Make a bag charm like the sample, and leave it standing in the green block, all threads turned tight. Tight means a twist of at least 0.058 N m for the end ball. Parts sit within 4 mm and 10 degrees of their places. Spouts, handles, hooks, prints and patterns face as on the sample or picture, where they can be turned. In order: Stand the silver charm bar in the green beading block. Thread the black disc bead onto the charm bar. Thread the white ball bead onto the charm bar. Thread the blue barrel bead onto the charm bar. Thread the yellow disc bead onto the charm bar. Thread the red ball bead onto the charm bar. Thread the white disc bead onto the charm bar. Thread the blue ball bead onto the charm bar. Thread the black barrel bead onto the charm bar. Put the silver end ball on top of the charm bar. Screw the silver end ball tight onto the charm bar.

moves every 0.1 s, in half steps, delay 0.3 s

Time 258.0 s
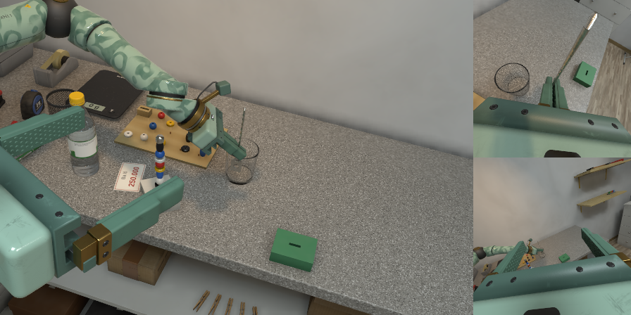C540 R486563327563507577577504437110e454615238 L525665447576564503506498400003e421609482

L561536420
L559538424502498499500
L552534434
L539528448
L528520463
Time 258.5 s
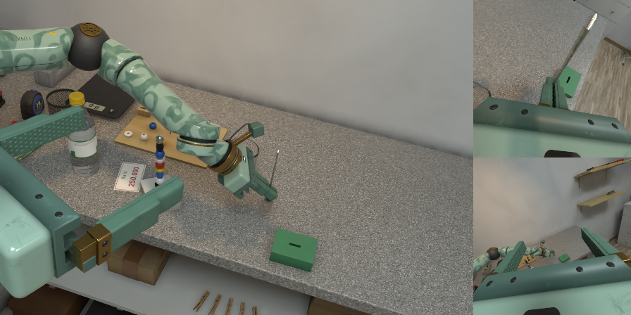C540 R486563327563507577577504437110e454615238 L542673425576564503506498400003e440615463

L520514476
L512506486
L505502494
hold
hold
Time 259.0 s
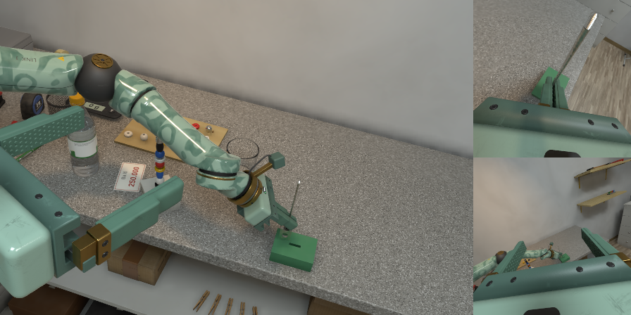C540 R486563327563507577577504437110e454615238 L551679414577564504507499400003e449622446

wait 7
L498498501
hold
hold
L510500498
L521504495501500502500
L524506493
L523504494502502499500
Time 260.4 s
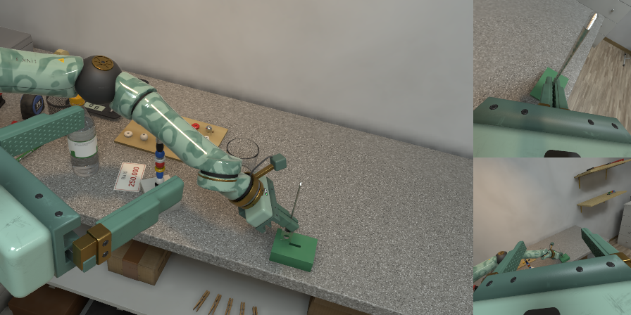C540 R486563327563507577577504437110e454615238 L552679413577564504507499400003e449622445

L513502498
L503504500
L499508498500500500500
L500508500
L500504500
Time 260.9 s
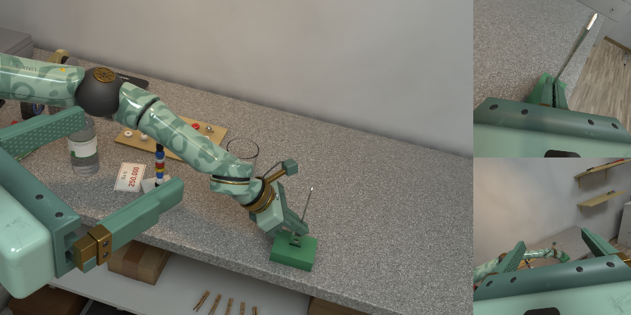C540 R486563326563507577577504437110e454615238 L557681412576564504506500400003e451624437

hold
hold
L498508501
L498516501
L500518500
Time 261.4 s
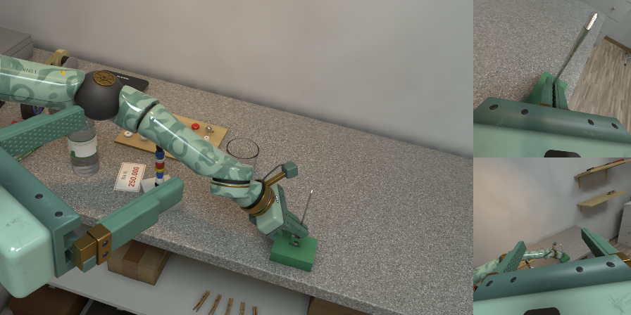C540 R486563327563507577577504437110e454615238 L557683412576564504506500400003e451625436

L500516500
hold
hold
hold
L499500498500500500519
